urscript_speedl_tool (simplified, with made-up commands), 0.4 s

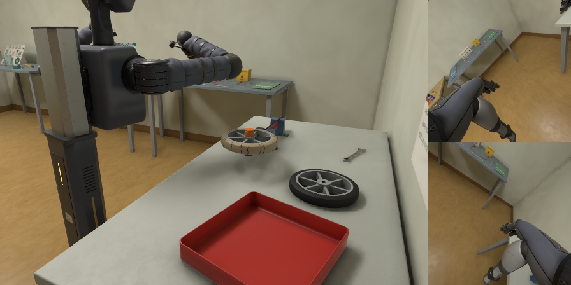R -77 221 1493, 0 100 0, 62 0 78, 96, tips 15 -12 123, 21 106 124, 4 106 125, -13 107 122, -28 104 102. L -484 169 1607, 0 100 0, -62 0 -78, 96, tips 15 12 123, 21 -106 124, 4 -106 125, -13 -107 122, -28 -104 102. Base. Camera 434, 0 35 94, 100 0 0

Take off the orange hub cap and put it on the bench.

right: speedl(in_tool([0.000, 0.000, 0.000, 0.00, 0.00, 0.00]), a=5)
right: rq_move(0)
right: set_thumb([0.000, 0.000, 0.000])
right: set_index([0.000, 0.000, 0.000])
right: set_middle([0.000, 0.000, 0.000])
right: set_ring([0.000, 0.000, 0.000])
right: set_little([0.000, 0.000, 0.000])
left: speedl(in_tool([0.000, -0.001, 0.000, 0.00, 0.00, 0.00]), a=5)
left: rq_move(0)
left: set_thumb([0.000, 0.000, 0.000])
left: set_index([0.000, 0.000, 0.000])
left: set_middle([0.000, 0.000, 0.000])
left: set_ring([0.000, 0.000, 0.000])
left: set_little([0.000, 0.000, 0.000])
set_base([0.098, 0.000, 0.003])
